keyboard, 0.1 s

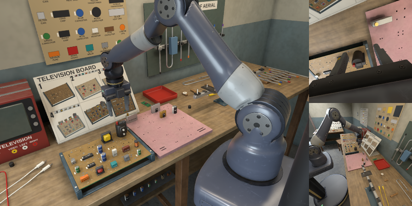R -170 454 797, 0 100 0, 82 0 57, 66. Base. Camera 564, -2 47 88, 100 4 0

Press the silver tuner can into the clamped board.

> d9 f4 w18
